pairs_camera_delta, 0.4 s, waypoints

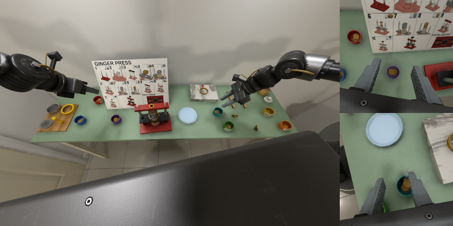R 300 -61 631, -50 42 76, 9 -85 53, 40. L -352 -100 496, 11 0 99, 98 19 -11, 53. Base. Camera 649, 0 -52 -85

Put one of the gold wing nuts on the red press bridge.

R: position x=+122 y=+43 z=+53 rotation rx=+0.1 ry=+2.2 rz=+3.5 | L: position x=+0 y=+0 z=+0 | base forward=+0 left=+0 turn_left=+0.0
